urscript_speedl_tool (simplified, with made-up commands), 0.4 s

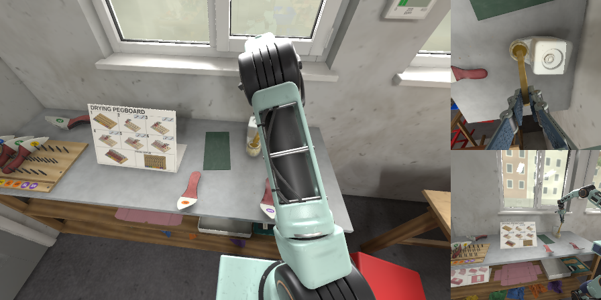R 188 513 649, 28 96 2, -4 0 100, 13. Base. Head 6 49. Camera 764, 0 75 66, 100 0 0

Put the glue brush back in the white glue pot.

speedl(in_tool([0.001, 0.000, -0.010, 0.00, -0.02, 0.00]), a=5)
rq_move(237)
set_base([0.000, 0.000, 0.000])
set_head([0.00, 0.00])
